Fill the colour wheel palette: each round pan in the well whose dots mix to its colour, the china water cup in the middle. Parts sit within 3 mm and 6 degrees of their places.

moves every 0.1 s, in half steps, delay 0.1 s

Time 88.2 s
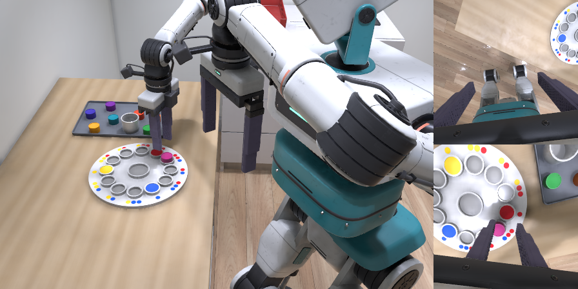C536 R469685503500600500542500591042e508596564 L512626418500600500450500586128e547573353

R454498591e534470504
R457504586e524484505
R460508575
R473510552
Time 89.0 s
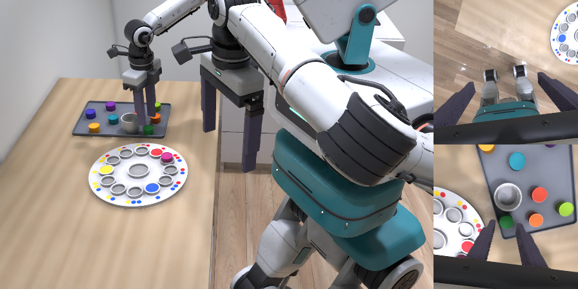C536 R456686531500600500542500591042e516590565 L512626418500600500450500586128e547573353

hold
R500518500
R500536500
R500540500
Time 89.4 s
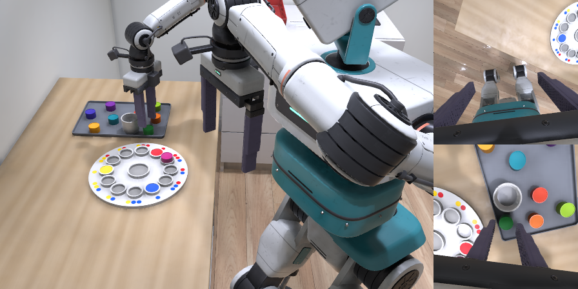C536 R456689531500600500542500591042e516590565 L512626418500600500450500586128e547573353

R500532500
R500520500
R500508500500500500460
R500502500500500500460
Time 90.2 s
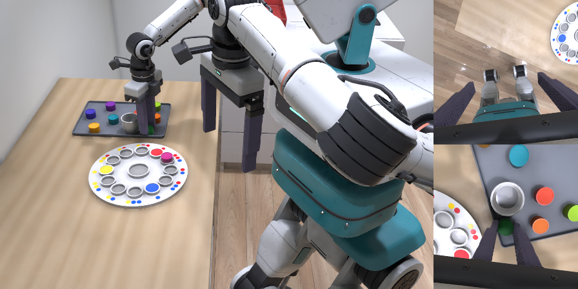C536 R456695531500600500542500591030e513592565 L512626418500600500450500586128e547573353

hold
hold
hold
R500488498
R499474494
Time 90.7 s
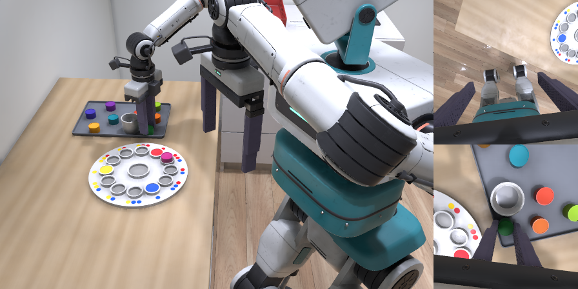C536 R456695531500600500542500591030e513592565 L512626418500600500450500586128e547573353

R496458476
R495454454
R491464426
R485478405
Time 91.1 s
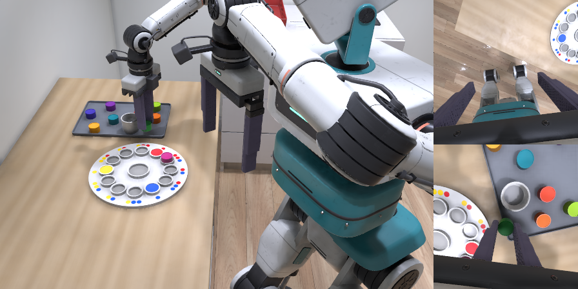C536 R455687526500600500542500591030e513592565 L512626418500600500450500586128e547573353

R485488393
R484496391
R485500393
R483500393
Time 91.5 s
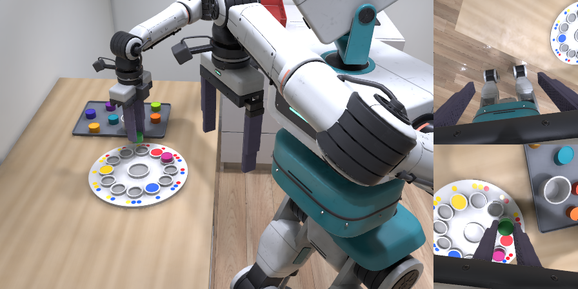C536 R452683503501600500542500591030e499611561 L512626418500600500450500586128e547573353

R485502393e428606414
R485504393e435568411
R486506398e443530417
R488510408e454512427
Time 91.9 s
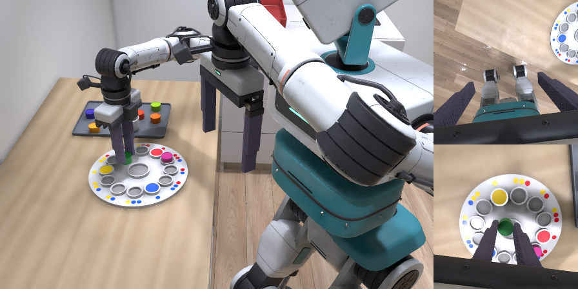C536 R448684480501600500542500591030e483634544 L512626418500600500450500586128e547573353

R491514436
R494516465
R499510486
hold
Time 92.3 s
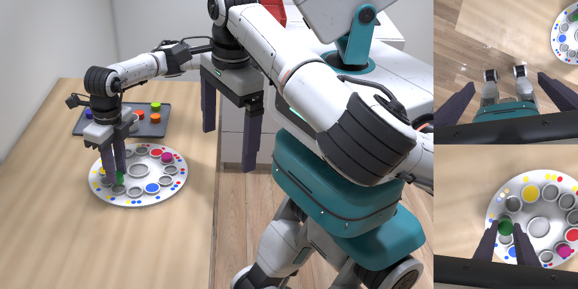C536 R445686465500600500542499591030e475637532 L512626418500600500450500586128e547573353

R500500500
hold
R500502500
R500512502
R499524502
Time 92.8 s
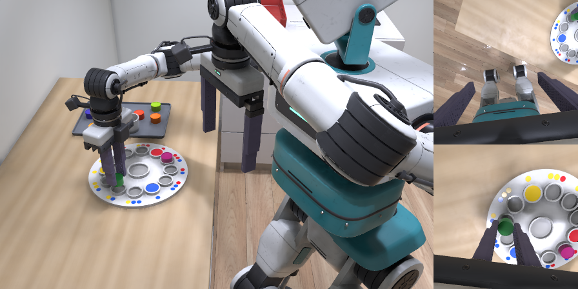C536 R445687465500600500542500591030e475637532 L512626418500600500450500586128e547573353

R499526502
R500522500
R500516500
R500512500500500500511
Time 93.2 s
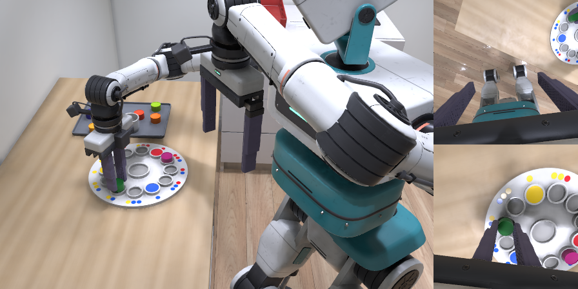C536 R445692465500600500542500591030e476639532 L512626418500600500450500586128e547573353

hold
hold
hold
hold
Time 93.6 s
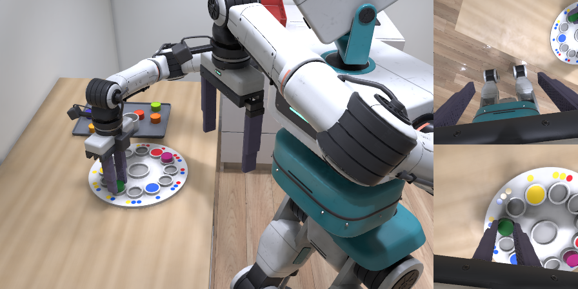C536 R445693465500600500542500591034e476639532 L512626418500600500450500586128e547573353

hold
hold
hold
R500488500
R499474502
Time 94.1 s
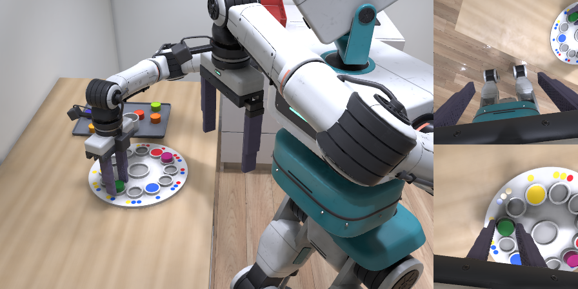C536 R445693465500600500542500591041e476639532 L512626418500600500450500586128e547573353

R492462518
R483460541500502500500
R468468565
R460480584500502500500
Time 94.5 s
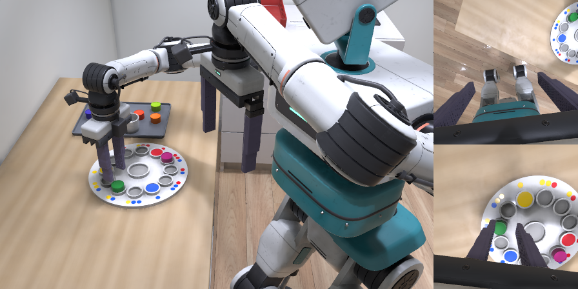C536 R442685471500600500542500591041e477636535 L512626418500600500450500586128e547573353

R458490590500504500500
R456494593500504500500
R456498593502504500500
R456500593
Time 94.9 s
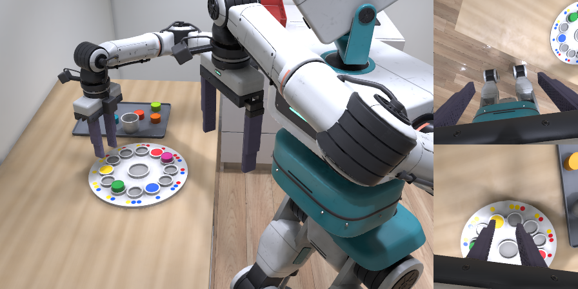C536 R433683492500600499545500589041e483629546 L512626418500600500450500586128e547573353

R456500593500504500500
R457500595
R457502595500504502500
R456502591
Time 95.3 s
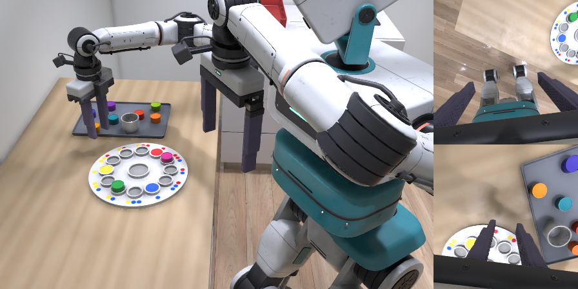C536 R424683513501600499547500588041e487625551 L512626418500600500450500586128e547573353

R459504586502502501500
R462508575502504501500
R473510552
R487512530
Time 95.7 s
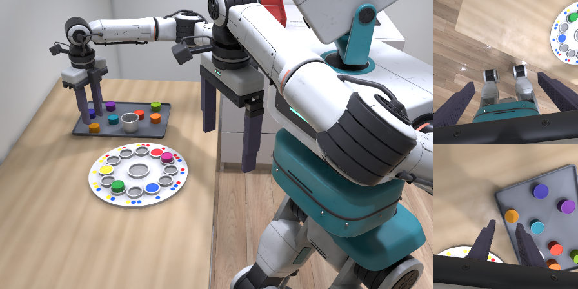C536 R416685530500600499549500587041e488624552 L512626418500600500450500586128e547573353

R495508514
hold
hold
hold
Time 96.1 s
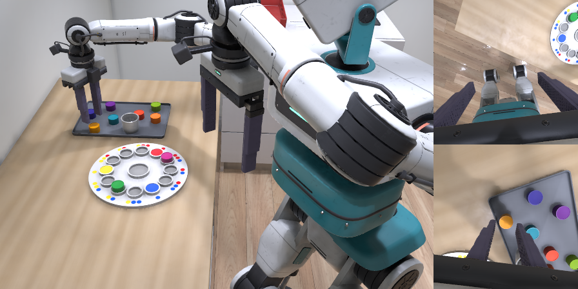C536 R415686533500600500549500587041e487624552 L512626418500600500450500586128e547573353

R498518500
R498538500
R500542500
R500534500
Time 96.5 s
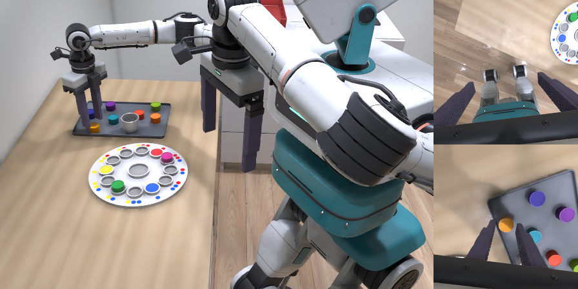C536 R415691533500600500549500587041e487625552 L512626418500600500450500586128e547573353

R500518500
R500508500500500500460
R500502500500500500460
R501502498500500500460
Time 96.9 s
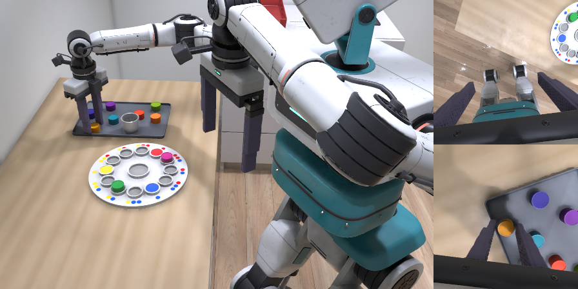C536 R415695533500600500549500587041e488626552 L512626418500600500450500586128e547573353

hold
R500500500500500500469
hold
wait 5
R500486500
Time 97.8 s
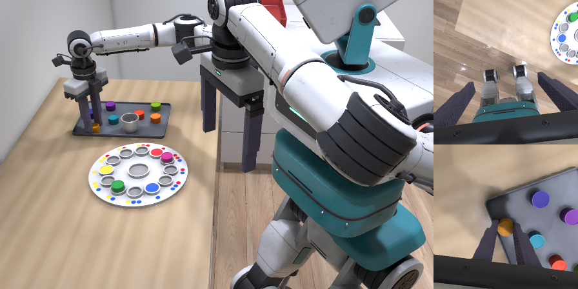C536 R415695533500600500549500587030e488626552 L512626418500600500450500586128e547573353

R501470496
R512456481
R525452459
R539462433
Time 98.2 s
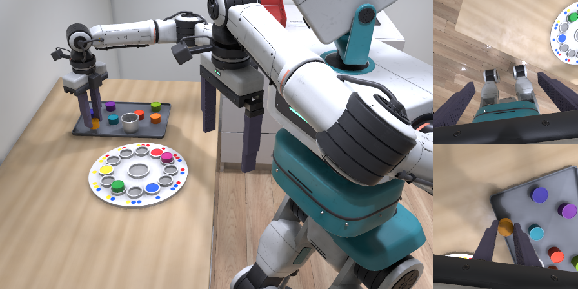C536 R416688530500600500549500587030e488624552 L512626418500600500450500586128e547573353

R551478412
R555492404
R555498404
R552506407
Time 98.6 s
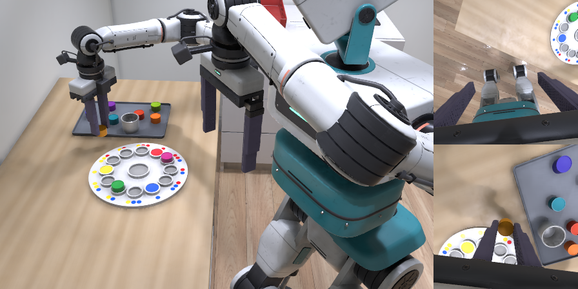C536 R427683511499600501549500587030e489623554 L512626418500600500450500586128e547573353

R546512417
R531516441
R519516467498502499500
R509510486
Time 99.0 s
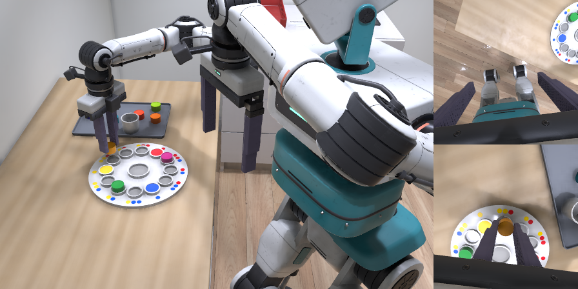C536 R435686495500600501550500587030e486627550 L512626418500600500450500586128e547573353

hold
hold
hold
R500514502
R502526501
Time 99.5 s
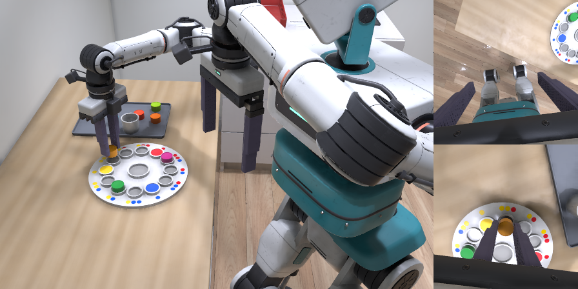C536 R436687494500600500550500586030e486627550 L512626418500600500450500586128e547573353

R502528501
R500522500
R500516500
R500510500500500500512
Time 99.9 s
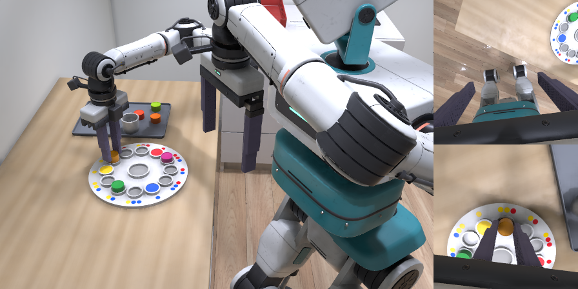C536 R436692495500600500550500586030e487628550 L512626418500600500450500586128e547573353

hold
R498502500
hold
hold
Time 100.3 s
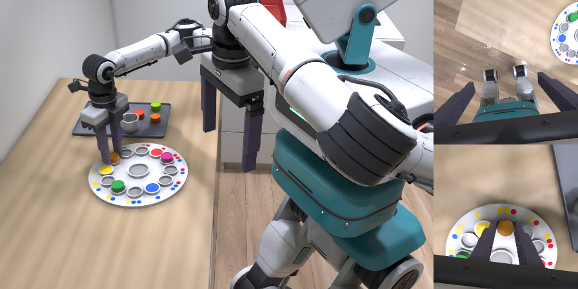C536 R436694495500600500550500586043e487628550 L512626418500600500450500586128e547573353

hold
R500488500
R500474502
R496462519
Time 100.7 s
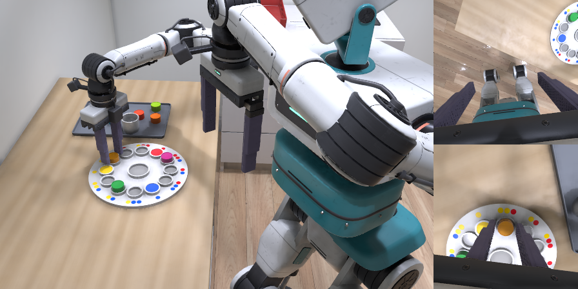C536 R436692495500600500550500586042e487628550 L512626418500600500450500586128e547573353

R491458541
R486468569
R483480591
R481488599
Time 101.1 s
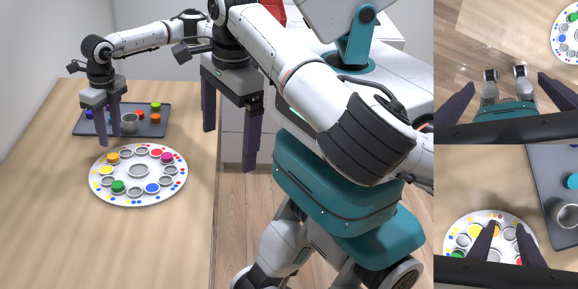C536 R434684506500600500550500586042e490623554 L512626418500600500450500586128e547573353

R479494602
R479500602502498500500
R481502599
R481506593
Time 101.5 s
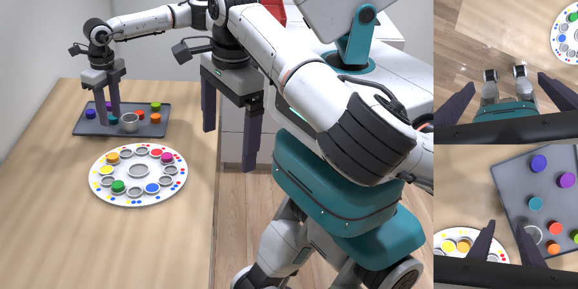C536 R430683526500600500550500587042e497614560 L512626418500600500450500586128e547573353

R483508584
R489512558
R493512532
R497506513
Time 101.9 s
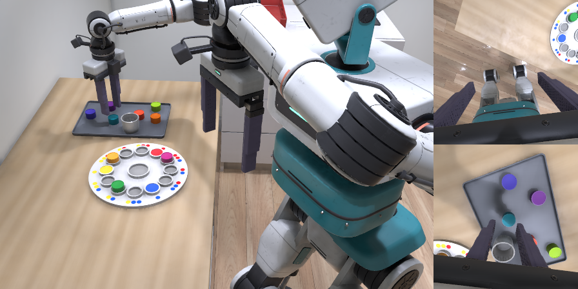C536 R427685544501600500549500587042e500611562 L512626418500600500450500586128e547573353

R499502504
hold
hold
R502520500
R502538500
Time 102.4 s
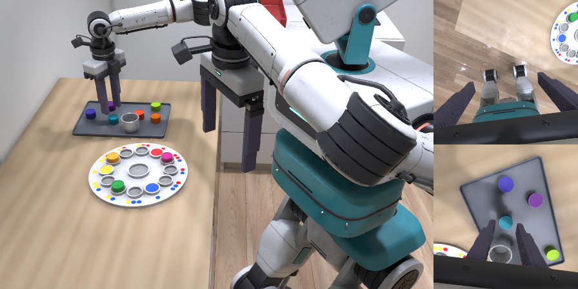C536 R427686545500600500549500587042e500611562 L512626418500600500450500586128e547573353

R502540500
R500532500
R500520500
R500508500500500500460
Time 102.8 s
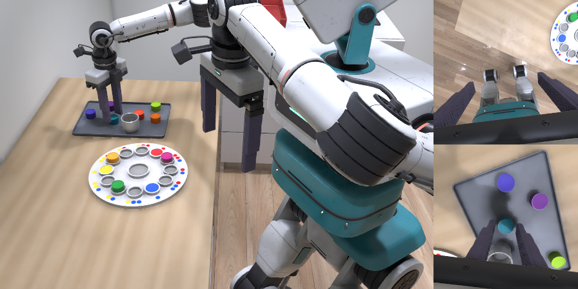C536 R427694545500600500549500587042e499612562 L512626418500600500450500586128e547573353

R500502500500500500460
R500502500500500500460
R500502500500500500469
hold
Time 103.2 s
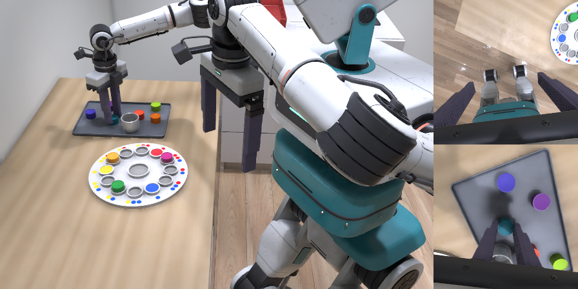C536 R427695545500600500549500587030e499613561 L512626418500600500450500586128e547573353

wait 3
R500490500
R500474500
R500450498
R504438491
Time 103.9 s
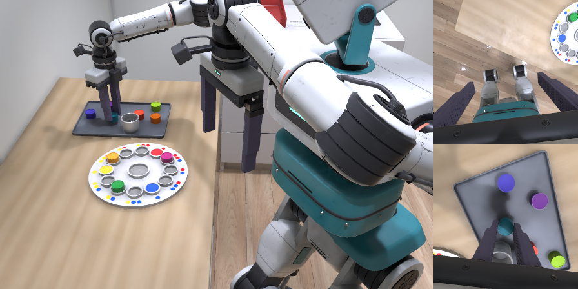C536 R427691545500600500549500587030e499612562 L512626418500600500450500586128e547573353

R512444466
R522458439
R530474419
R533484408
